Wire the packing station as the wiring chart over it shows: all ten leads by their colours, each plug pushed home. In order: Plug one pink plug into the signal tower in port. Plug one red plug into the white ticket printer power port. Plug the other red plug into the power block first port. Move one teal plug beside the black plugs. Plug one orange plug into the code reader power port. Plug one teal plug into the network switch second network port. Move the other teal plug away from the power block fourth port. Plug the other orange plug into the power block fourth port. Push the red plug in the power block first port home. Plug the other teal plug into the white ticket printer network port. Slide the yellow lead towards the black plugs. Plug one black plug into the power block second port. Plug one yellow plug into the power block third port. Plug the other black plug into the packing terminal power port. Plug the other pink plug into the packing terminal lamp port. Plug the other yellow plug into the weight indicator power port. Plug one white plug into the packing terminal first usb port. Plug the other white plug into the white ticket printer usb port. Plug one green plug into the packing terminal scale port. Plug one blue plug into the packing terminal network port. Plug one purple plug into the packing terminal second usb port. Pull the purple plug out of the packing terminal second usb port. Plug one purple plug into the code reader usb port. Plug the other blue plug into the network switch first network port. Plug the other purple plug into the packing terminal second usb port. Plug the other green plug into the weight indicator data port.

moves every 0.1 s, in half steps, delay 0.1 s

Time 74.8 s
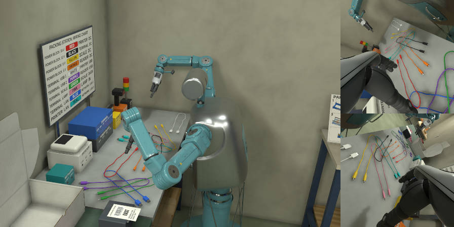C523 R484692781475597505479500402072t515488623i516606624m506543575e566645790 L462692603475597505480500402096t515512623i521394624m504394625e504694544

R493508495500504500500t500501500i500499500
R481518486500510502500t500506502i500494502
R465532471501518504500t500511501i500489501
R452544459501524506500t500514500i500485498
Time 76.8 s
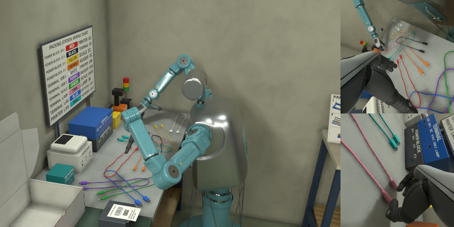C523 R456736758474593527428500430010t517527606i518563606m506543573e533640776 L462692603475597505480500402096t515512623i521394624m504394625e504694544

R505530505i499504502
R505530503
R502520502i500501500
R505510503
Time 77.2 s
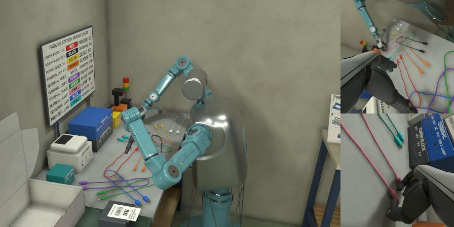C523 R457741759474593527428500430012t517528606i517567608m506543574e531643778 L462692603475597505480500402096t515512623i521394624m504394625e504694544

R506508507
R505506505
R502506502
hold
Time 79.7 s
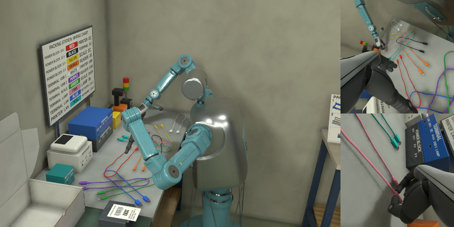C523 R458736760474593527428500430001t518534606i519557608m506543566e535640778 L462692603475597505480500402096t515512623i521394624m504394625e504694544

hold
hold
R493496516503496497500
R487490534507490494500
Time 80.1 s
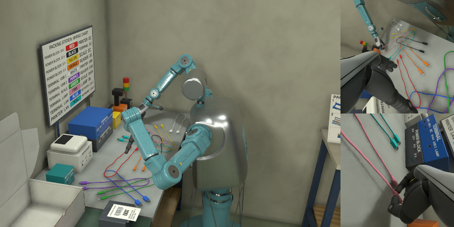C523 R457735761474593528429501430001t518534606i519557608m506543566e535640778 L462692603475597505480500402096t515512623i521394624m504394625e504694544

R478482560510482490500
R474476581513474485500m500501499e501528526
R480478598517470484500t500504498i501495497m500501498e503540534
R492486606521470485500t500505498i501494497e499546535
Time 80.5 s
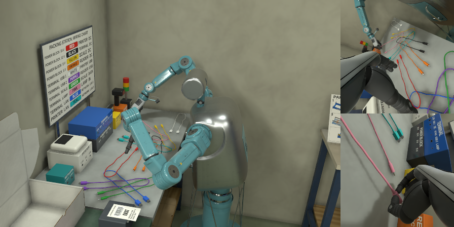C523 R453731777477592532443514419001t518534606i519557608m506544565e536645783 L462692603475597505480500402096t515512623i521394624m504394625e504694544

R505494609521470485500t500506498m500501498
R514498612522470487500t500506497i501493496
R515502611524470487500t500507497
R511506608524470489500
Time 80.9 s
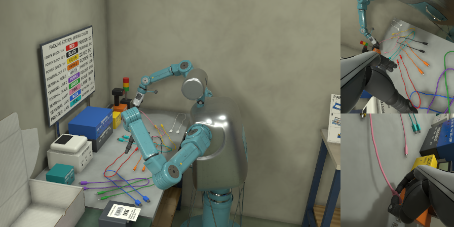C523 R454730798478589540461530413002t518534606i519557608m506545563e536652787 L462692603475597505480500402096t515512623i521394624m504394625e504694544

R501516600523474491500
R494524585519478494500
R488524560514484497500
R487520534510492498500t500504498i501495497
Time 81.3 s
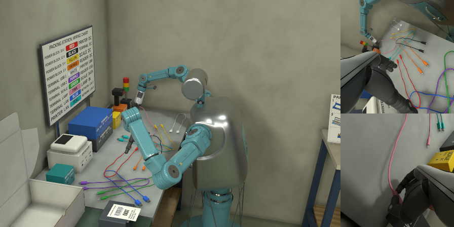C523 R454734819475584549481545413002t518534606i518557608m506545563e529662789 L462692603475597505480500402096t515512623i521394624m504394625e504694544

R491512514t500502499i501496498
Rm500500501
hold
Rm500499502
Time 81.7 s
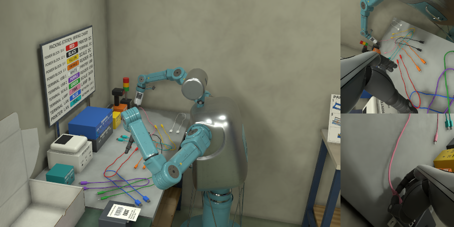C523 R453736821475583550482547414002t518534606i519557608m506545563e526664788 L462692603475597505480500402096t515512623i521394624m504394625e504694544

hold
hold
R496502499
R489504498
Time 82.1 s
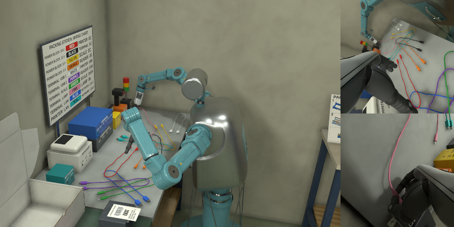C523 R453736821475583550482547414001t518534606i519556608m506544565e527664788 L462692603475597505480500402096t515512623i521394624m504394625e504694544

R489504498500498500500
R492500500
R494500501
R494500501
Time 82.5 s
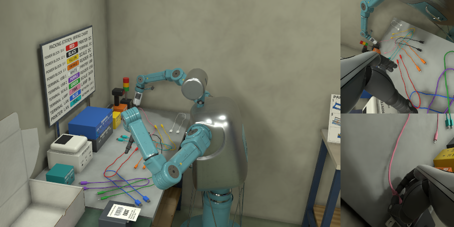C523 R451736821474583550482547414001t518534606i519556608m506544565e525665787 L462692603475597505480500402096t515512623i521394624m504394625e504694544

R495500503500498500500
R495500503500494500500
hold
Rt499503498
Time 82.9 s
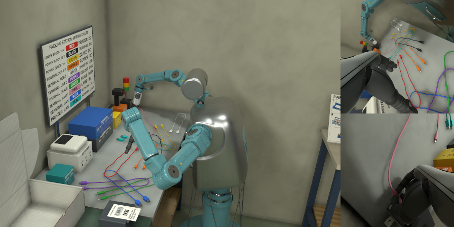C523 R450736821473583549485547413001t518534606i519556608m506544565e523667787 L462692603475597505480500402096t515512623i521394624m504394625e504694544

Rt500504498m500500499
Rt500505498i501495498
Rt500507497i501493496
R495498503500498500500t500514493i502487492m500500501
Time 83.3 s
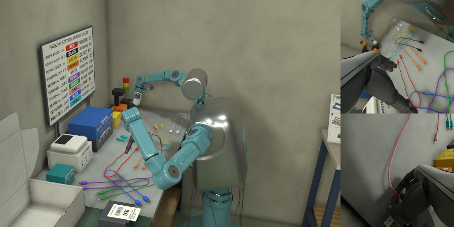C523 R450736821473583549485547413001t519534606i519556608m506544564e523667787 L462692603475597505480500402096t515512623i521394624m504394625e504694544

R491498506500496502500t502521487i504481486
R489498504500494502500t502522486i504480485m500501499
R487498505500494500500i504479485
R487498505500496500500
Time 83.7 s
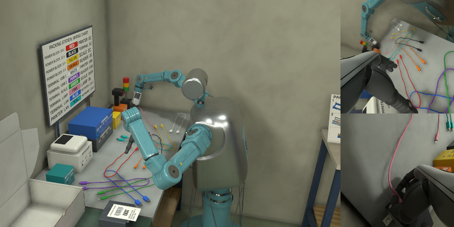C523 R448736822471583548488547413001t519535607i519556608m506545564e521669786 L462692603475597505480500402096t515512623i521394624m504394625e504694544

R485498505500496502500
R483498506500496502500
R481498508500496502500
R479498508500496502500
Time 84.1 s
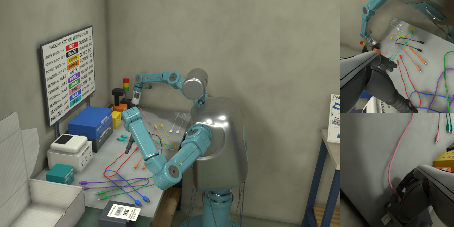C523 R447736822469583547491547412000t522536606i518557608m506545563e518672785 L463692603475597505480500402096t515512623i521394624m504394625e504694544

R483498508500496502500
R485496507
hold
hold
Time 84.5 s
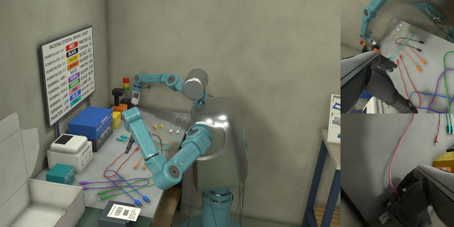C523 R446736822469583546493546412000t523536606i518557608m506545563e516674784 L463692603475597505480500402096t515512623i521394624m504394625e504694544

R493498504t499516490i504483489
R496500501t499506497i501493497
R500500500t500499500i500501500
R504498499500500500500t500499500
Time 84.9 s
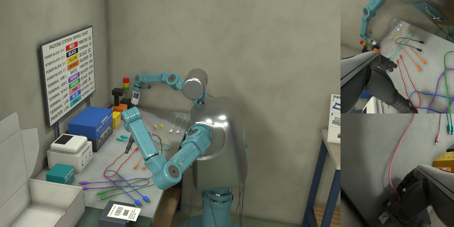C523 R446736822468582547492547412000t523536606i518557608m506545563e518673784 L463692603475597505480500402096t515512623i521394624m504394625e504694544

R508490498t500498500i500502500
R510476498t500497500i500502500
R512454498t499494501i499507500m500499502
R514442497t497494500i499508498m500499505
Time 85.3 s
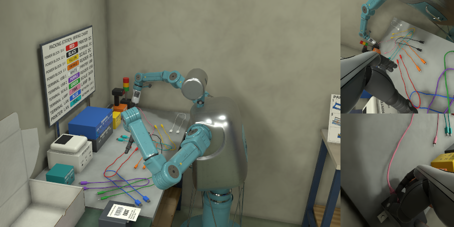C523 R447732822468582547493547412004t523533606i518560609m506545563e520670785 L462693603475597505480500402096t515512623i521394624m504394625e504694544

R512450491498502498500t496496500i499506499m500498507
R513460485494502499500t496498500i500502500m500499507
R519450473487504499500m500500506
R528432459483506497500i500499500
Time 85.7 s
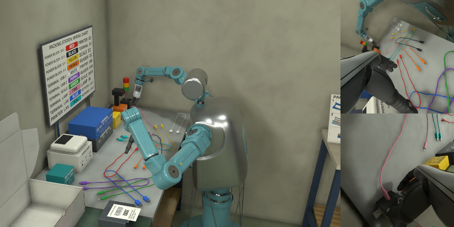C523 R451720818469585543491543410012t518528606i517567608m506543572e525661786 L462693603475597505480500402096t515512623i521394624m504394625e504694544

R536426447481506498500
R540432438479506498500e560458512
R547446431477508499500t499500500
R553456421477508499500
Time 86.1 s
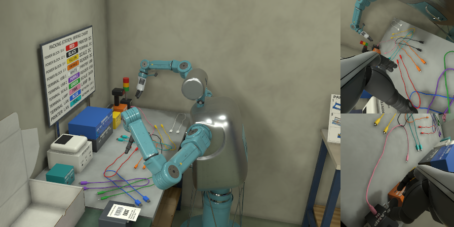C523 R458707807471590534488532406012t518528606i517566608m506544574e534653787 L462692603475597505480500402096t515512623i521394624m504394625e504693544

R556464417479506496500
R555468415479506496500
R557470414477506499500
R558470416477504499500
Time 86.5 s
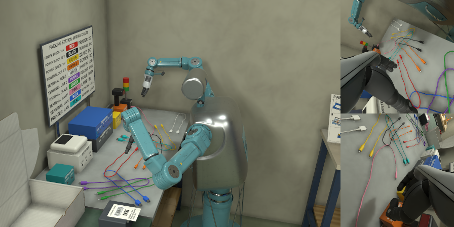C523 R471699787473594520482516403012t517528606i517566608m506544574e554647790 L462693603475597505480500402096t515512623i521394624m504394625e504693544

R554470419477504499500
R548474426479504498500
R537480443484504499500
R525488462489502498500
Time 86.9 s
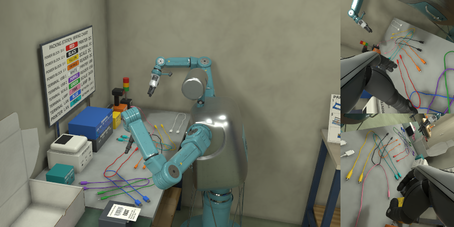C523 R481694772474596509480503402012t517528606i517566608m506544574e564647792 L462692603475597505480500402096t515512623i521394624m504394625e504693544

R512494481
hold
hold
hold
Lm500501500
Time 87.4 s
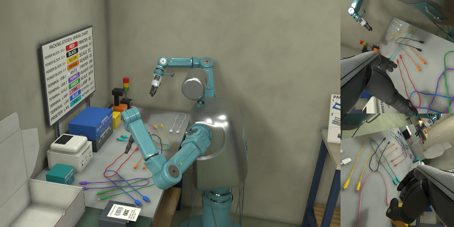C523 R483693769475597506479500402012t517528606i517566608m506544574e567647792 L462692603475597505480500402096t515512623i521394624m504394625e504693544

Li498500500m500515500
Li496500500m500547485
Li495500500m501555465
Lm502541453
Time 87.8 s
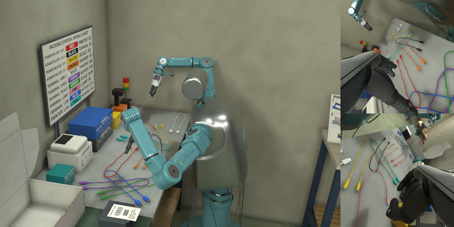C523 R483693769475597506479500402012t517528606i517566608m506544574e567647792 L462692603475597505480500402080t515512623i517394624m504439610e504693544

Li498500500m502518464
Lm501505483
Lm500501494
hold
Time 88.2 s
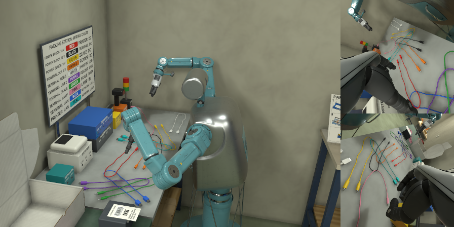C523 R483693769475597506479500402012t517528606i517566608m506544574e567647792 L462692603475597505480500402072t515512623i516395624m506456575e504693544

L499502506500498500500t500495501i500505501
L499504516500492498500t500489501i500511501
L497508535499484496500t500488501i500512501
L493512555500476492500t500489499i500513495
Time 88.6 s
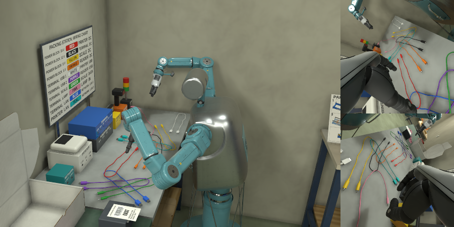C523 R483693769475597506479500402012t517528606i517566608m506544574e567647792 L462693606476597504484500401060t515504624i516403625m506456574e504694544

L490516570500472490500t500489494i500513487
L488520580500468490500t500488486i500513483
L487522584502464489500t500489484i500510488
L487520584502464489500t500491488i501510495
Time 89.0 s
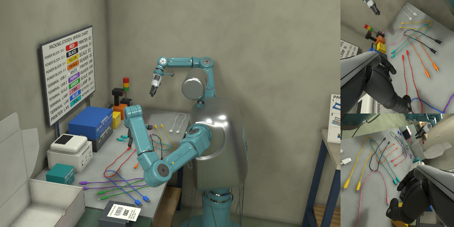C523 R483693769475597506479500402012t517528606i517566608m506544574e567647792 L460698623484599498509500400033t516487612i516423609m506456574e492696553

L487520583504464489500t501489494i501510499
L487522583504464489500t501490498i501506500
L487522583504464489500t501496499i501504499
L487522583504466491500i500502500
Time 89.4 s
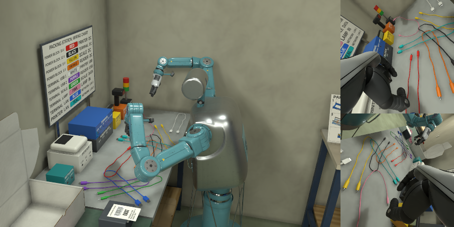C523 R483693769475597506479500402012t517528606i517566608m506544574e567647792 L458702638492600497532499405018t517477607i517431608m506456574e484698561

L487522583506466491500t500501500
L489522582508464490500t500497500i500501500
L488528578508464490500t500496500
L489536574509464492500t500499500i500503499
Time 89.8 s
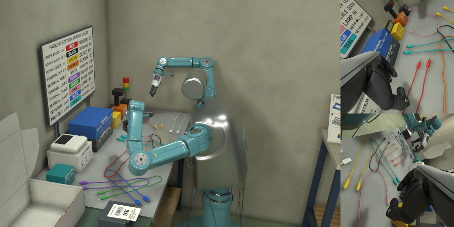C523 R483693769475597506479500402012t517528606i517566608m506544574e567647792 L455707658501600500558499418015t517475606i517433608m506456574e473699578

L489548566509464492500t500495498i501508497m501500498
L492560557509464492500t500499500i500502500m501500500
L492568551509464492500i500498501m500500501
L492570549509464494500
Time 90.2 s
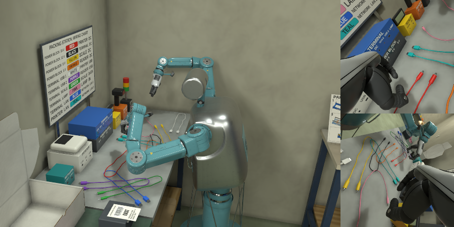C523 R483693769475597506479500402012t517528606i517566608m506544574e567647792 L454717670506600506575499434011t517472606i518437607m507456573e471704586

L493570544509466496500
L494570540509470496500
L496560531507478496500
L498544519504486499500
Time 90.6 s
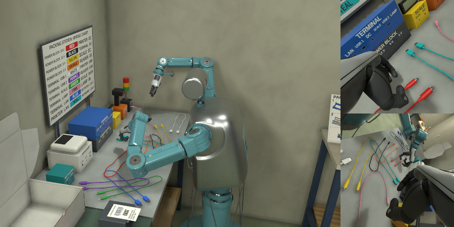C523 R483693769475597506479500402012t517528606i517566608m506544574e567647792 L453732679508599514588500453013t517473606i518434608m506456574e471713593

L498526509502492500500
hold
L500502502
hold
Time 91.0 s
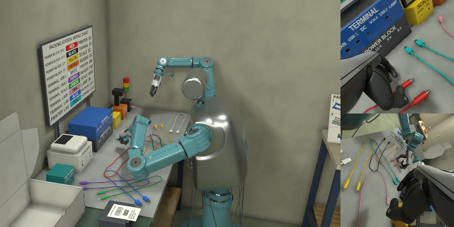C523 R483693769475597506479500402012t517528606i517566608m506544574e567647792 L452736681508598515590500457013t517473606i518434608m506456574e473717595

hold
L498516500500502502500e501502494
L495530503
L496530501
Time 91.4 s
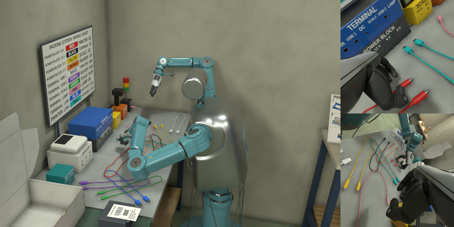C523 R483693769475597506479500402012t517528606i517566608m506544574e567647792 L452739681507599516590500457013t517473606i518434608m506456574e473717595

L498518500
L496512501
L493510504
L495508503
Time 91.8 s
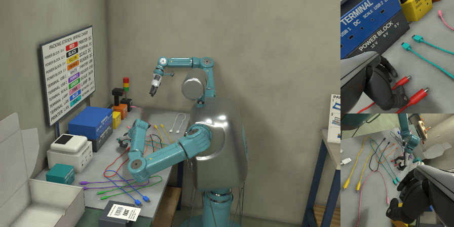C523 R483693769475597506479500402012t517528606i517566608m506544574e567647792 L451742682507599516590501456013t517473606i518434608m506456574e474719594

hold
L500502500
hold
hold
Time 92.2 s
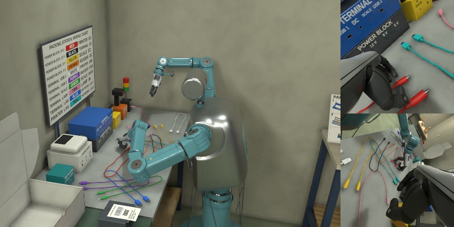C523 R483693769475597506479500402012t517528606i517566608m506544574e567647792 L451743682507599516590500457013t517473606i518434608m506456574e474720594

hold
Lt501495500i500505500
hold
Li501505500
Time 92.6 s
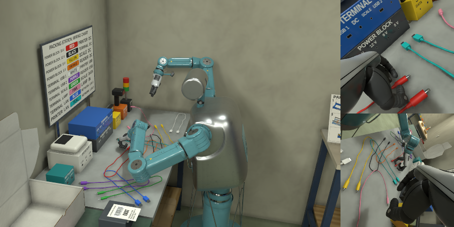C523 R483693769475597506479500402012t517528606i517566608m506544574e567647792 L451743682507599516590500457010t517471606i518436608m506456574e474720594

Lt500498500i501505500
Lt500498500i501505500
Lt500498500i500505500
Lt500497500i500505500
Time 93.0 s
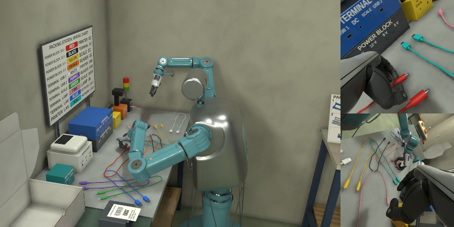C523 R483693769475597506479500402012t517528606i517566608m506544574e567647792 L451743682507599516590501457003t517467607i519442608m506456574e474720594

Lt500500499i500502499
Lt501498498i501503497m500500498
Lt501495497i501506496m500500497
L500496500t501494497m500500497
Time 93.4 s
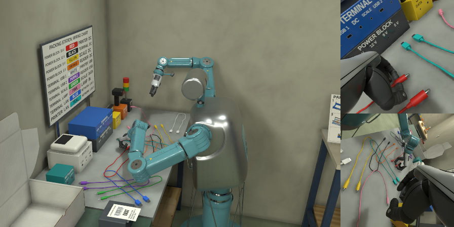C523 R483693769475597506479500402012t517528606i517566608m506544574e567647792 L451743682507599516590500457002t518467606i519444607m506456573e474720594

L500490500t500493497i501507497m500500497
L500478500m500500497
L500462500m500500497
L500464500m500500497
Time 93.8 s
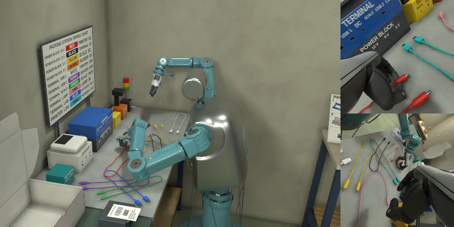C523 R483693769475597506479500402012t517528606i517566608m506544574e567647792 L451740682507599516590500457001t517466606i519444608m506456569e473719594

L500480500
Lm500500497
hold
Lm500500497
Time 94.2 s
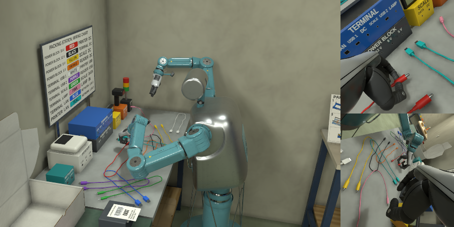C523 R483693769475597506479500402012t517528606i517566608m506544574e567647792 L451736682507599516590500457001t517466606i519444608m506456566e472716595

L496500499500498500500
L491498498500492500500
L482496494500484500500m500499499
L471492488500476500500
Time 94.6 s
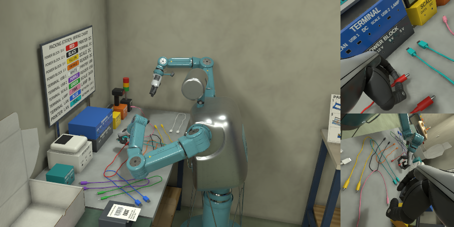C523 R483693769475597506479500402012t517528606i517566608m506544574e567647792 L449736682506599516592500460001t517466606i519444608m506456563e472716596

L462490484500468500500
L457490482500464500500
L457490482500462500500
L457490481498462500500e491484516
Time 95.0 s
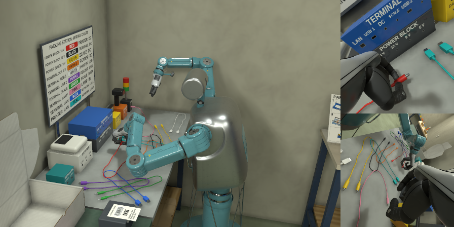C523 R483693769475597506479500402012t517528606i517566608m506544574e567647792 L441734678503598517598500483001t517466606i519444608m506455563e471715598

L457490481498462500500e491482516
L455490483498462500500
L459490482500462500500
L462490477500462500500
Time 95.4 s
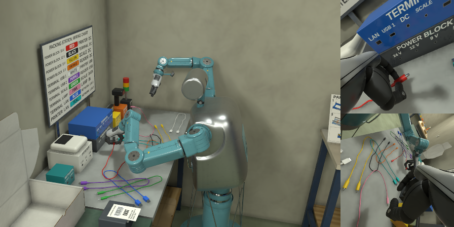C523 R483693769475597506479500402012t517528606i517566608m506544574e567647792 L432732674499599516599500511001t517466606i519444608m506455563e469712601

L471494469498462500500
L480496463498464500500e496488501
L487498458500462502500e496482489
L492500453500462500500e496478482
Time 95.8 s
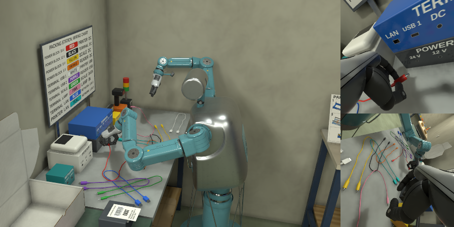C523 R483693769475597506479500402012t517528606i517566608m506544574e567647792 L426731668494599515593500537001t517466606i519444608m506455563e469710604

L494500452498462500500e496472480
L494500452498462500500e493458477
L494500452500464498500e493448475
L494500450500462498500e495444475
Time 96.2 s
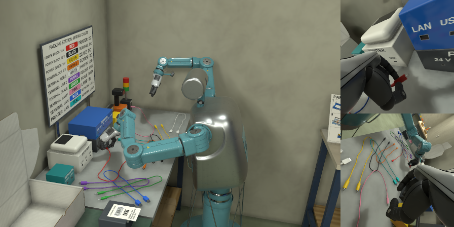C523 R483693769475597506479500402012t517528606i517566608m506544574e567647792 L424731657490599513579500562001t517466606i519444608m506455563e467704599

L494500450500462500500e496446480
L492500453500462500500e498452482
L488500453500462498500e498460490
L485502456500462498500e499468496
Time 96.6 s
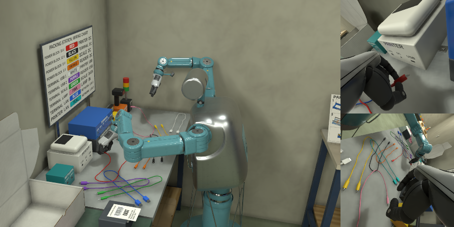C523 R483693769475597506479500402012t517528606i517566608m506544574e567647792 L423731647487599510559500581001t517466606i519444608m506455563e467693595

L479504459498462498500e500476502
L475506460498464500500e499482506
L472510465500466500500e498486511
L469518472500470500500e497488515
